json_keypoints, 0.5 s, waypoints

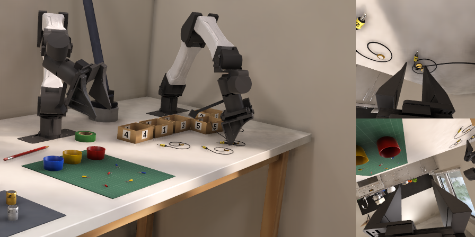R 280 -334 125, 86 25 -43, -20 96 18, 75. L 456 83 15, 34 18 -92, -45 90 1, 42. Camera 1324 -1508 471, -54 81 -22, 81 57 9
{"right": {"points": [175.9, -364.3, 177.2, 288.8, -379.6, 116.7, 270.3, -288.0, 133.5]}, "left": {"points": [415.7, 61.3, 125.8, 442.7, 110.6, 15.4, 470.1, 55.5, 14.7]}}

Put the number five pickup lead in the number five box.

{"left": {"points": [413.2, 62.9, 175.5, 439.7, 112.4, 65.1, 467.1, 57.2, 64.1]}}
